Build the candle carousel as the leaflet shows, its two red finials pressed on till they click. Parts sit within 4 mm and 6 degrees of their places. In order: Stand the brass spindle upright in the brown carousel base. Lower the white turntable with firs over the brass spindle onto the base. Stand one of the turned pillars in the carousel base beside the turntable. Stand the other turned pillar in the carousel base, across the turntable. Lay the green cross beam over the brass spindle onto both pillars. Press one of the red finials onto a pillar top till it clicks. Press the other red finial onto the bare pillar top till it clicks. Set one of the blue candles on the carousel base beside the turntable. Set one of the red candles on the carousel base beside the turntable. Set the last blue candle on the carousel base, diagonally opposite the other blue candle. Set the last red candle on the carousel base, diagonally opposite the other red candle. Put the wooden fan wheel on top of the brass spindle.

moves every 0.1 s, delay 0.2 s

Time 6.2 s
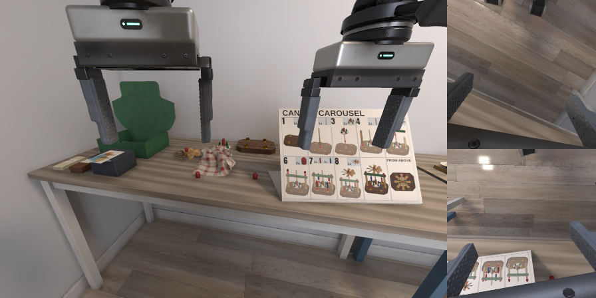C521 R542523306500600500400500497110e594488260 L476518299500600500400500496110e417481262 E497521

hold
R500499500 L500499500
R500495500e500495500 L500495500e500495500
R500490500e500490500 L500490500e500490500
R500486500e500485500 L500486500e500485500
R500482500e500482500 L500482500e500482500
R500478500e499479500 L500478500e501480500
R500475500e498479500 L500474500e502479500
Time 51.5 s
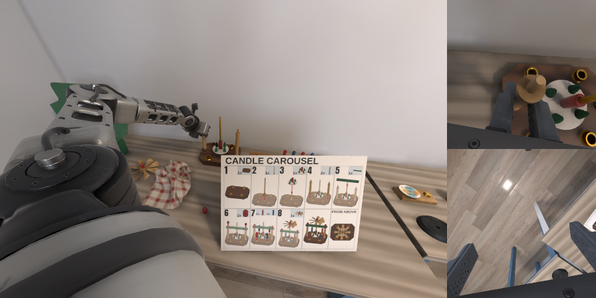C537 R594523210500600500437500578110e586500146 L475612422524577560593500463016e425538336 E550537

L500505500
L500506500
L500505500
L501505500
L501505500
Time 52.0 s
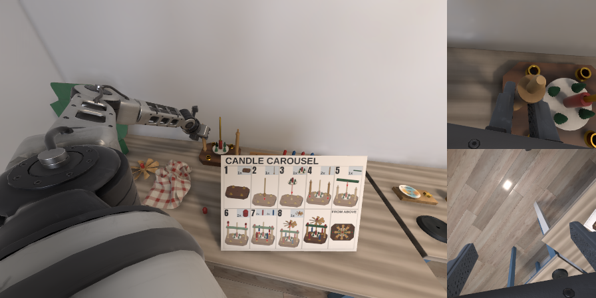C537 R594523210500600500437500578110e586500146 L475614422524577560593500463016e426538336 E550537

L500505500
L500504500
hold
hold
hold
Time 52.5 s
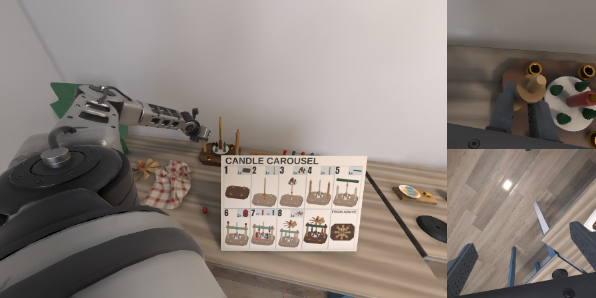C537 R594523210500600500437500578110e586500146 L475617422523577560593500463016e427539337 E550537

L500500500500500500513
hold
hold
hold
L499495496
L496487490
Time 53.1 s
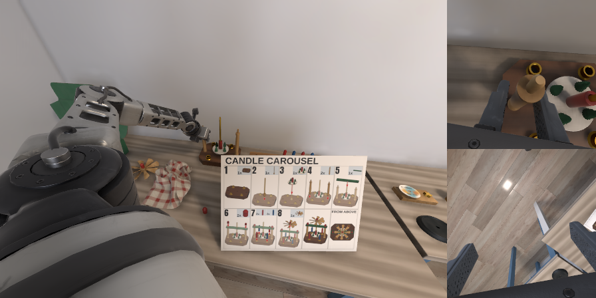C537 R594523210500600500437500578110e586500146 L475617422523577560593500463029e427539337 E550537

L494481486
L494479484
L496478481
L500476478499502500500
L507473474499504500510
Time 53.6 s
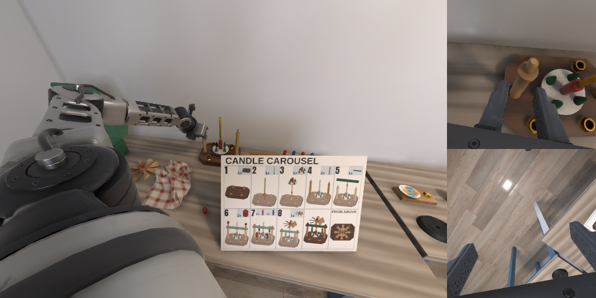C537 R594523210500600500437500578110e586500146 L472606413523577560593500463029e417537330 E550537

L516471470499505500500
L522470467499506501500
L524469466498507501500e491502489
L523469466498507500500e493503492
L523470466499507500500e496503495
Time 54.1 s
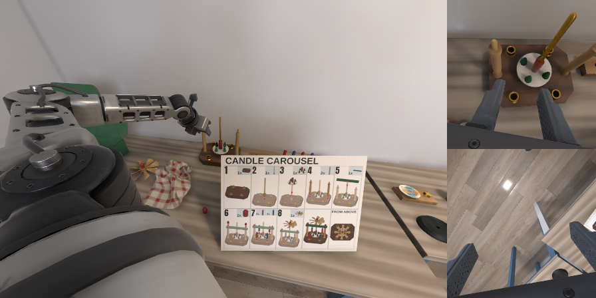C537 R594523210500600500437500578110e586500146 L482589395529578555588500453039e409536323 E550537

L523470466499507501500
L523469466498507501500
L523469466498507501500
L524470466499507500500
L524470467499507500500
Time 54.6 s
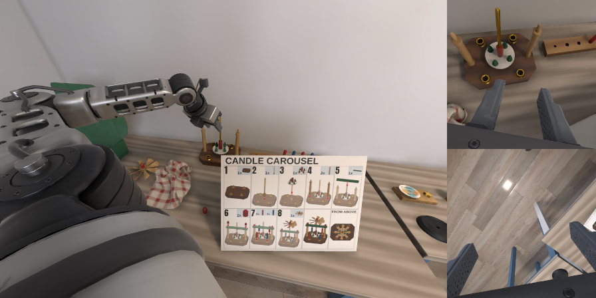C537 R594523210500600500437500578110e586500146 L494572376535580550582500442039e408537322 E550537

L523469467498507501500
L523469466498506501500
L523469466499506501500
L523470466499507501500
L523470466499507501500
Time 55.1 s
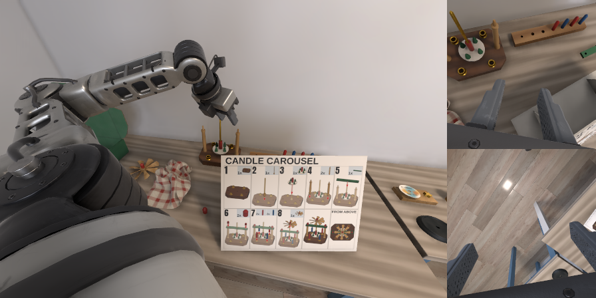C537 R594523210500600500437500578110e586500146 L505557360539581544575500434039e415534329 E550537

L523469466499507500500
L523469466499507500500
L521472468499506501500e532481516
L518476473499505501500e528479511
L512483482499504501500e519486507
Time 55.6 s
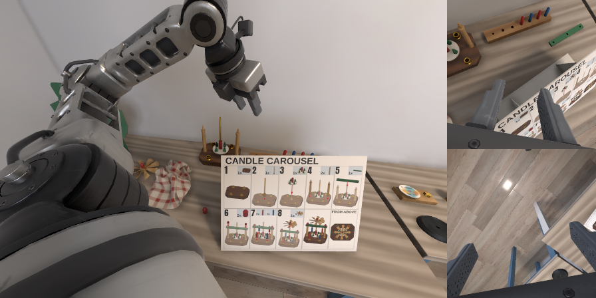C537 R594523210500600500437500578110e586500146 L517540341543582538566500425039e431527339 E550537

L505493492
hold
hold
hold
B504500499
B517500496
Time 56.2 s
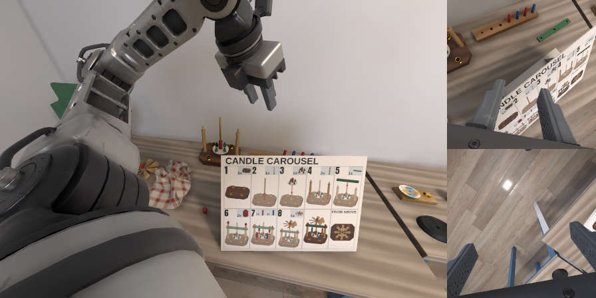C537 R594523210500600500437500578110e586500146 L520536336543583535563500422039e436523341 E550537

B532500492
B541500490
B540499490
B529499493
hold
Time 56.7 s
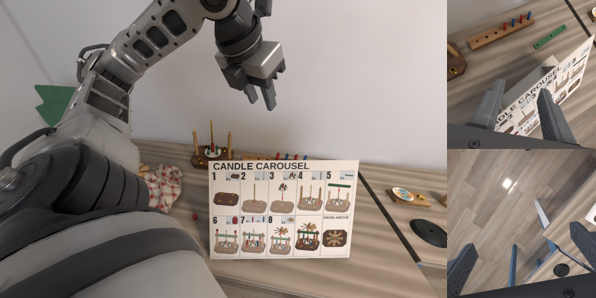C537 R594523210500600500437500578110e587500146 L520536336543583535563500422039e438523342 E550537

B500500505
B497500514
B499500523
L501500502 B500500532
L500500501 B500500541
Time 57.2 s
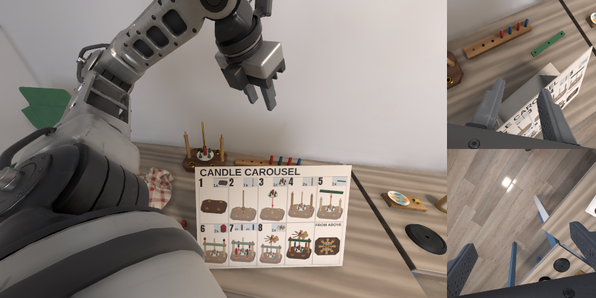C537 R594523210500600500437500578110e587500147 L520536336544583536563500422039e435523340 E550537

R499500501 B500500549
B500500556
B501500562
L499500500 B501500568
B500500572
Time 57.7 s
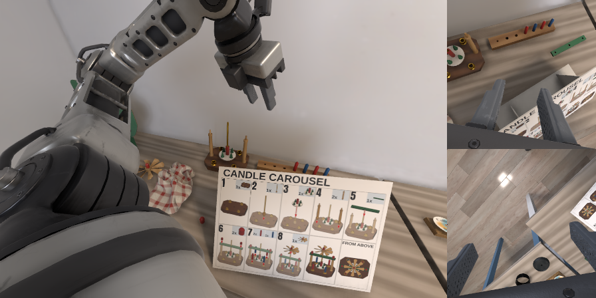C537 R594523210500600500437500578110e586500146 L520536336544583535563500422039e436523340 E550537

B500500576
B500500579
B500500581
B500500581
B500500580
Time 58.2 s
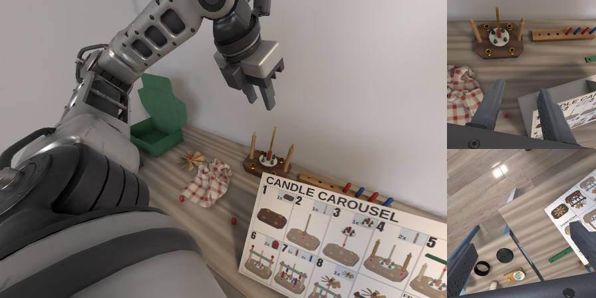C537 R594523210500600500437500578110e586500146 L519536336544583535563500422039e436524340 E550537

B500500579
B500500576
B500500572
B500500567
B500500562
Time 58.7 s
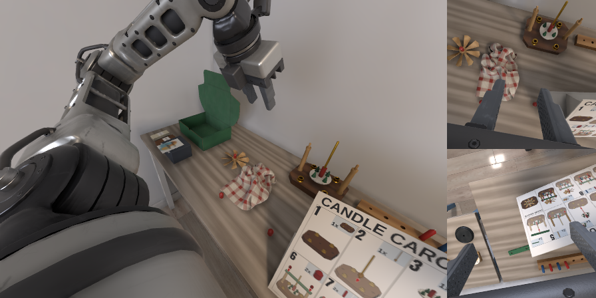C537 R594523210500600500437500578110e588500149 L519536336544583535563500422039e433524339 E550537

B500500556
B500500549
L501500500 B500500540
B500500532
R500500499 B500500523
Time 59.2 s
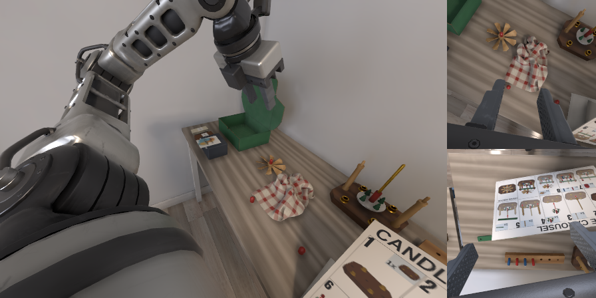C537 R594523210500600500437500578110e587500147 L519536336544583535563500422039e434524340 E550537

B500500514
R500500499 L501500500
hold
hold
hold
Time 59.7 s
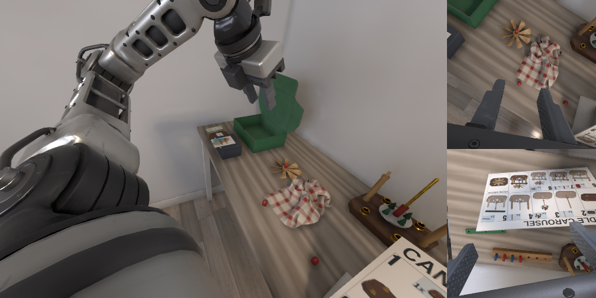C537 R594523210500600500437500578110e586500146 L520536336544583535563500422039e436523341 E550537

hold
E493500
E473500
E444500
E412500
E384500
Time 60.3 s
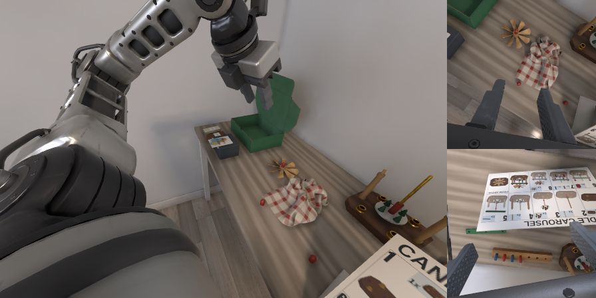C537 R595523216500600500433500574110e591500151 L513536337541583538568500426039e430523337 E547537

E361500
E347500
E341500
E344500
E357500
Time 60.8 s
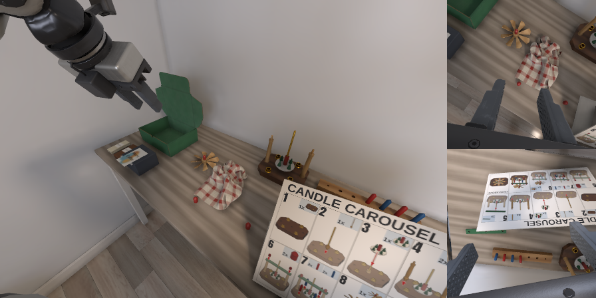C537 R580523280500600500401500515110e617500227 L440536324508583556599500485039e376523271 E508537

E378500
E406500
E439500
hold
hold
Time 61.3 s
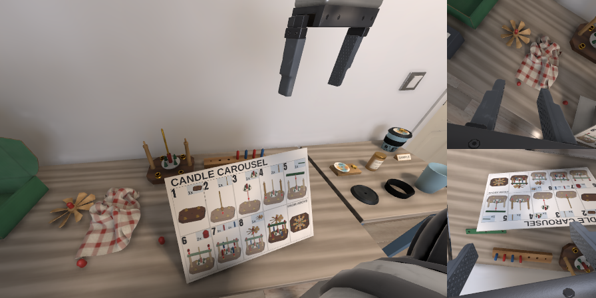C537 R527523322500600500414500448110e589500305 L392536266471583548586500552039e376523184 E468537

hold
hold
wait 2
R500502502500501500460
R497511510500506500460
R494522518499511499460
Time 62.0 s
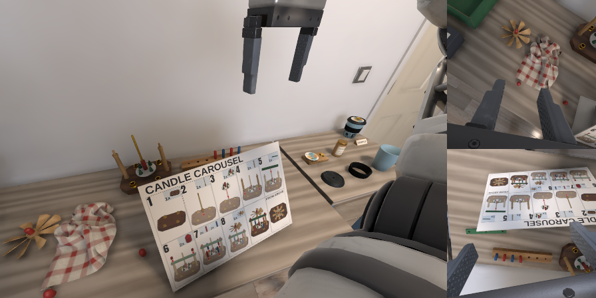C537 R520523324500600500418500443110e584500311 L389536258467583546582500558039e379523175 E464537

R491529525498515499461
R490533529498518499500
R490534530499519500500e493504508
R490534530499518500500
R490534529499518500500
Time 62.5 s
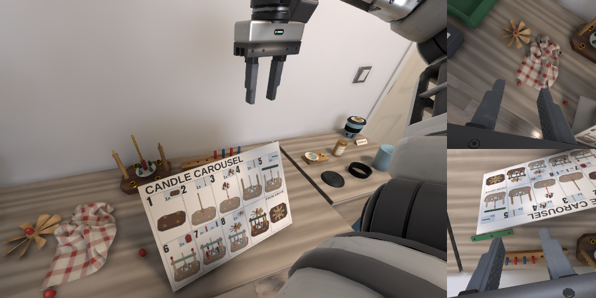C537 R516537336501600497406500465042e581503316 L389536258467583546582500558039e379523175 E464537

R489535529499518500500
R489534530499518500500e486509513
R490533530499518500500e485512514
R491534529499518500500e486516514
R494534528498518501500
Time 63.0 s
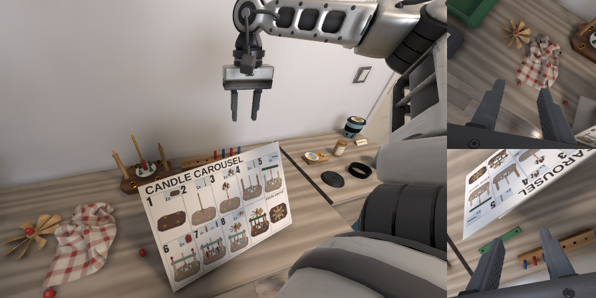C537 R511556352500600494400500499042e573508322 L389536258467583546582500558039e379523175 E464537

R499534526498518501500
R505534524499518501500e496518508
R511534522499518501500e502520505
R516534520499519501500
R521534519499518501500
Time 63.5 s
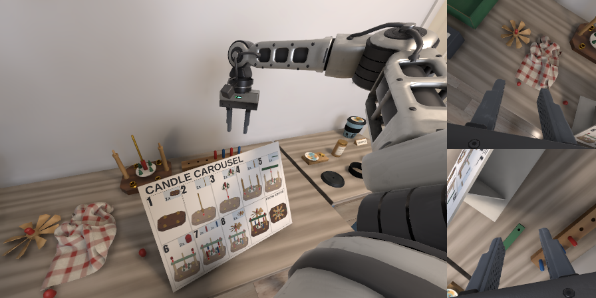C537 R511575366497600491405500533042e570517328 L389536258468583546582500558039e379524175 E464537

R525534518499518501500
R526534517499518501500e510519499
R526534517499518501500
R526534517499518501500
R526534517499518501500
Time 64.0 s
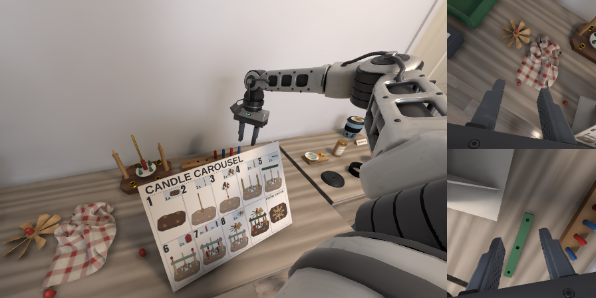C537 R523593376492599490422500563042e573526327 L389536258468583546582500558039e379523175 E464537

R525534517499518501500
R525534518499518501500
R524537517499517502500
R522539515500516502500
R515538510500511501500
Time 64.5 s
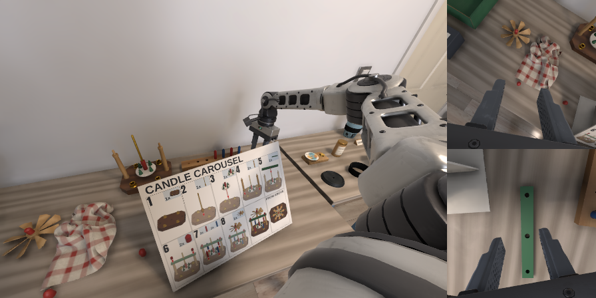C537 R537612385486599491448501586042e572535329 L389536258468583546582500558039e379523175 E464537

R507533505500505500500
R502520502
hold
hold
R500500500
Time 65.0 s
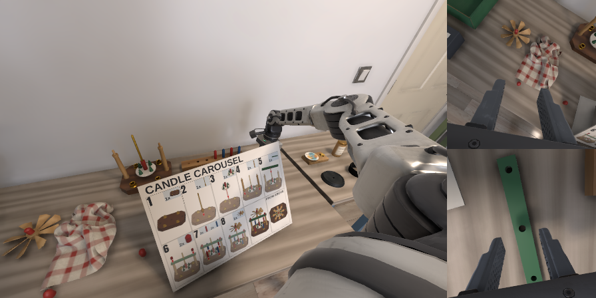C537 R543628389484598493460500592042e568542330 L389536258467583546582500558039e379523175 E464537

R500502500
R498513499
R497524499
R496528498
R497525498
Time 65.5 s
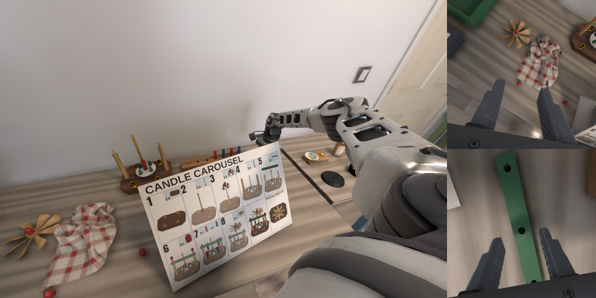C537 R542635389484598492460501592042e565546331 L389536258468583546582500558039e379523175 E464537

R498515499501500500500
R499505500
hold
hold
R500500500500500500460
R500500500500500500460
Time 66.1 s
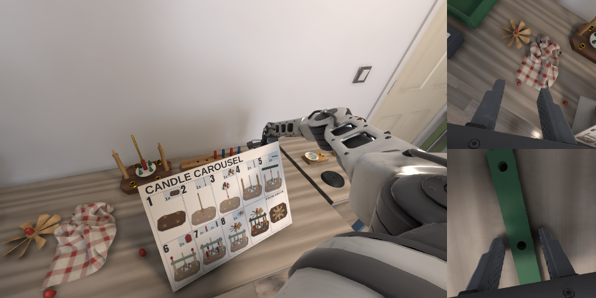C537 R541641388484598493460500592042e563550331 L389536258467583546582500558039e379523175 E464537

R500500500500500500462
hold
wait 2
R500492500
R500483500500501500500
R499472502500505500500e510479501
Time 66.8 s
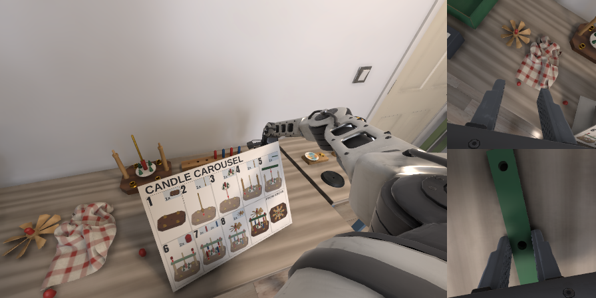C537 R541640388484598493460500592025e563549331 L389536258467583546582500558039e379523175 E464537

R497465504500510500500
R495460507500514500500
R495459508499516500500
R495459508499517500500
R495459508500517500500
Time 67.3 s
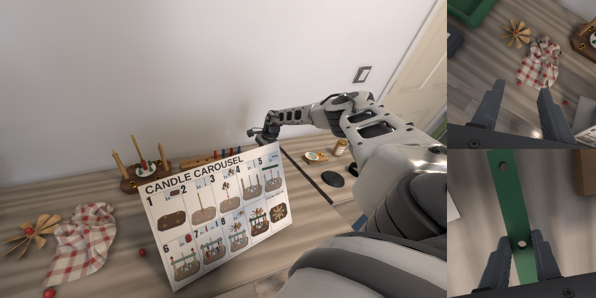C537 R540621391483599497479500598025e569537330 L389536258467583546582500558039e379523175 E464537

R495458508500517500500
R495458508500517500500
R495458508500517500500
R495458508500517500500
R495458509500517500500
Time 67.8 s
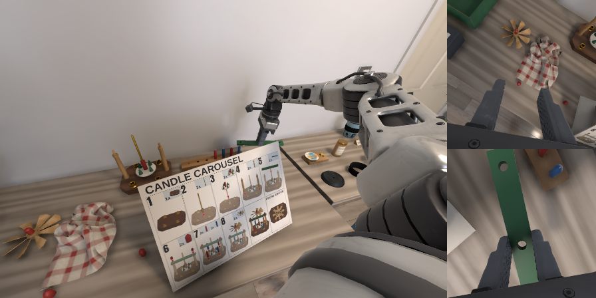C537 R537598395483598502512500599025e572528328 L389536258467583546582500558039e379523175 E464537

R495460509500517500500
R496465507500515500500
R496472505500511500500
R498484503500506500500
hold
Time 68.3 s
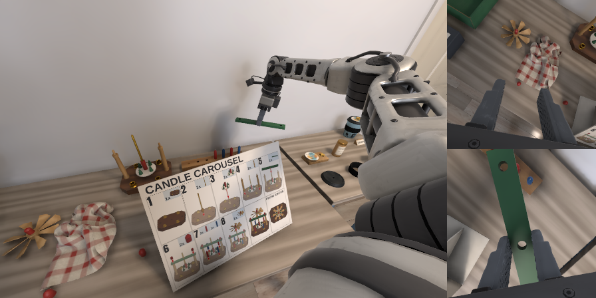C537 R535578399484598507539500592025e570522328 L389536258467583546582500558039e379523175 E464537

R500500500
R500500500500500500500
hold
B500500506
B500500517
B500500531
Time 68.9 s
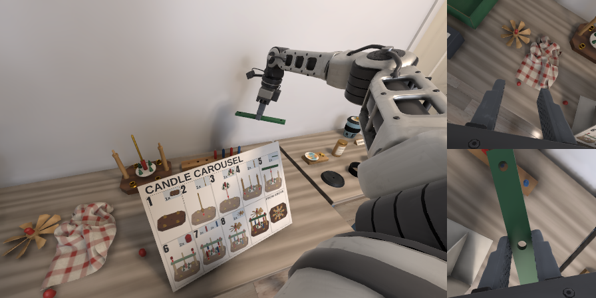C537 R534576400484598507541500591025e569521329 L389536258467583546582500558039e379523174 E464537

R498500500 L499500499 B500500542
B500500552
R499500500 B500500561
R499500500 L500500499 B500500568
B500500572
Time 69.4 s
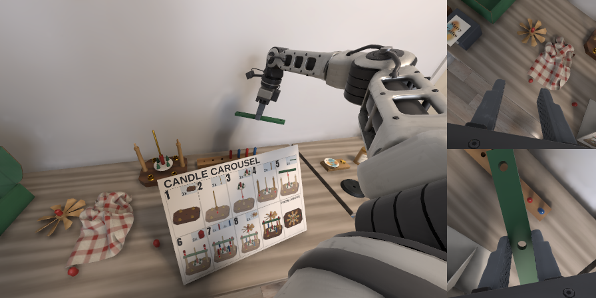C537 R534576400484598507541500591025e566521330 L389536258467583546582500558039e380523172 E464537

B500500575
B500500576
B500500575
B500500571
B500500566
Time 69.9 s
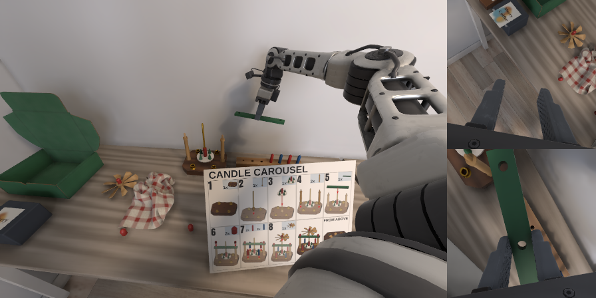C537 R534576400484599507541500591025e566521331 L389536258468583546582500558039e381523171 E464537

B500500558
B500500549
R501500500 B500500538
B500500526
R502500500 L500500501 B500500514
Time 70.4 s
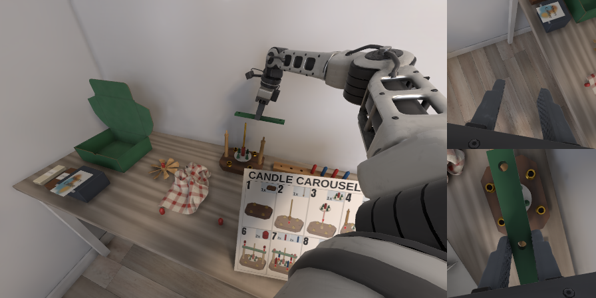C537 R534576400485599507541500591025e568521330 L389536258468583546582500558039e380524173 E464537

R502500500 L501500502
hold
hold
hold
hold
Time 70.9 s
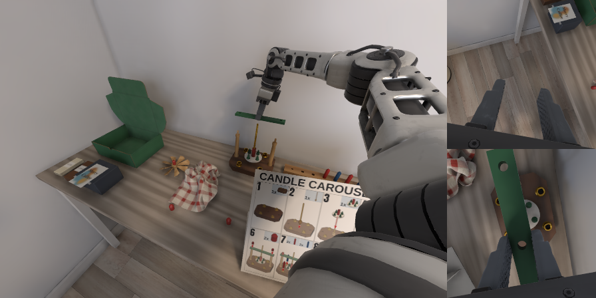C537 R534576400484598507541500591025e569521329 L389536258467583546582500558039e379523175 E464537

R498504500
R496508500
R497506501500499500500
hold
R500500500
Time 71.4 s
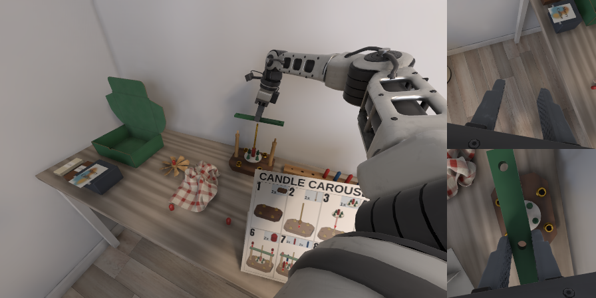C537 R533579400484598507541500591025e569522329 L389536258468583546582500558039e379523175 E464537

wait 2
R500502500
R500505499
R500507499
R500508500
R500507500
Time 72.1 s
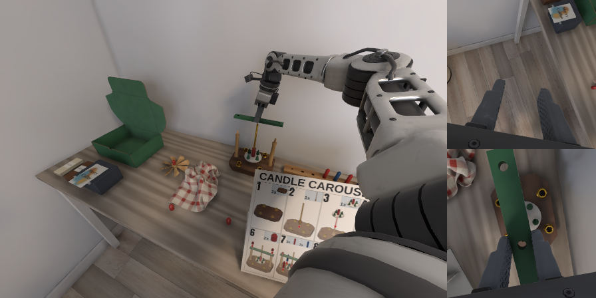C537 R533580400484598507540500592025e569523329 L389536258467583546582500558039e379523175 E464537

R500506500
R500504500
hold
hold
hold
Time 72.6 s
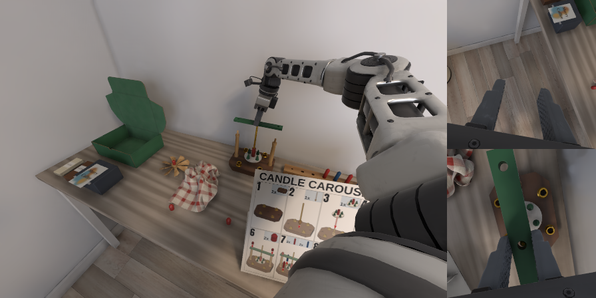C537 R533583400484598507540500592025e569524329 L389536258467583546582500558039e379523175 E464537

R500511500
R500523500
R501527500
R500524500
R500520500
R500517500
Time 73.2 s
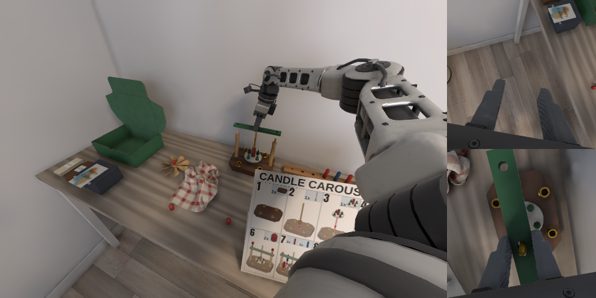C537 R533592400484599507540500592025e569527330 L389536258467583546582500558039e379523175 E464537

R500514500
R500512500
hold
R500502500
hold
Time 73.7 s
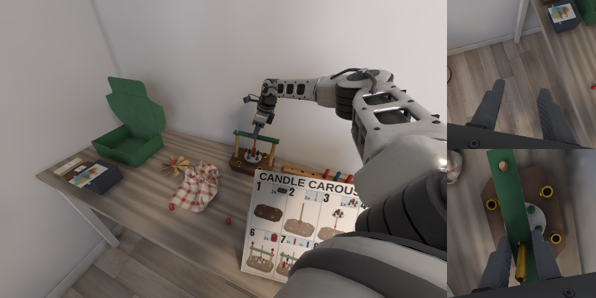C537 R533601400484598507540500591025e568530330 L389536258467583546582500558039e379523175 E464537

hold
R500500500500500500517
hold
hold
hold
R501496500
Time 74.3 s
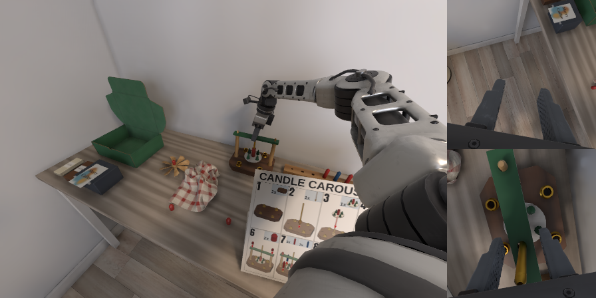C537 R533601400484598507540500592042e568530330 L389536258467583546582500558039e379523175 E464537

R502489499
R502484499
R503482499
R503476499
R503468498
R500460496500501500492e504482496
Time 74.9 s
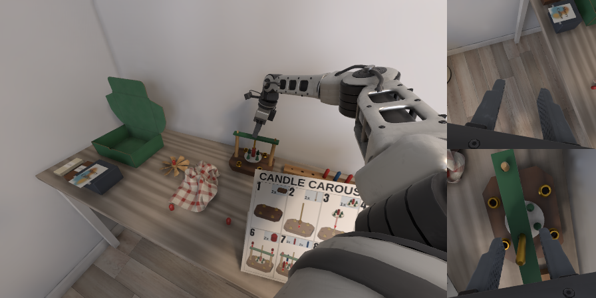C537 R535593399484598507540500592042e570527329 L389536258467583546582500558039e379523175 E464537

R496454493500503500500e504482496
R487464485500507501500e510488493
R476487472500512502500e517494490
R469505463501515502500
R467513461501516502500
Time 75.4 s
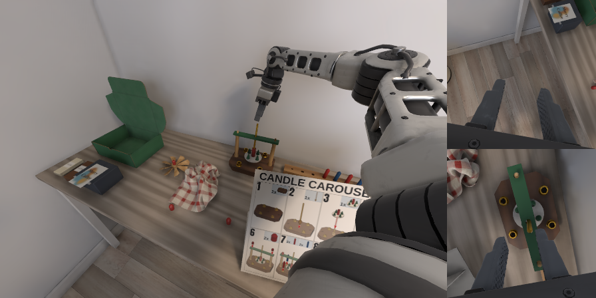C537 R531574394484598509547500588034e576520325 L389536258468583546582500558039e379523175 E464537

R467515461501516502500
R466516461501516502500
R466516462501516502500
R467516462501516502500
R466518464501517502500
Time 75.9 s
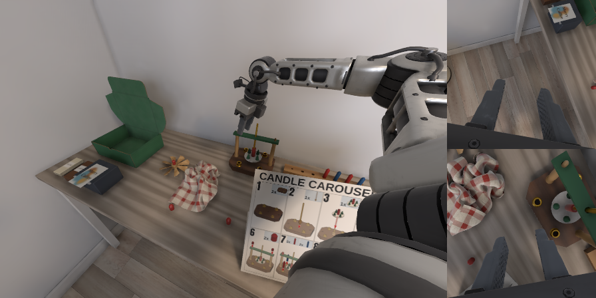C537 R513581373484597517571499570034e580521323 L389536258467583546582500558039e379523175 E464537

R465521467501516502500
R463524471501516502500
R462526474501515501500
R462529477501515501500
R461530480502514501500
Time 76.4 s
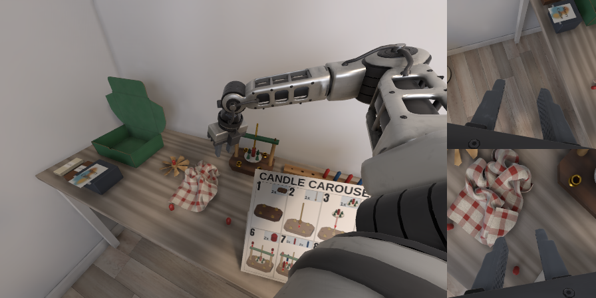C537 R493592356488596524589500546034e565520330 L389536258467583546582500558039e379523175 E464537

R462531483502514501500
R462531483502514502500
R461531483502514501500
R461531483502514501500
R462531483502514501500e447521494
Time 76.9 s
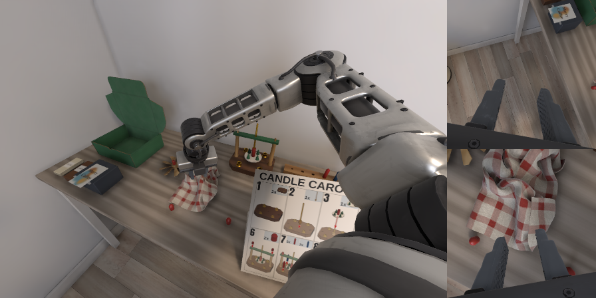C537 R470611344495595530598500519034e537526335 L389536258467583546582500558039e379523175 E464537

R462531482502513501500e447522489
R465529483502512500500e452523485
R470525486501511500500
R479517491501508501500
R491508496
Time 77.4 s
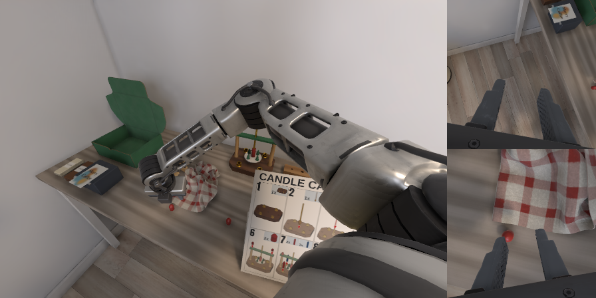C537 R452626336502594534600499497034e510539329 L389536258467583546582500558039e379523175 E464537

R498501499
hold
hold
hold
hold
R501500501
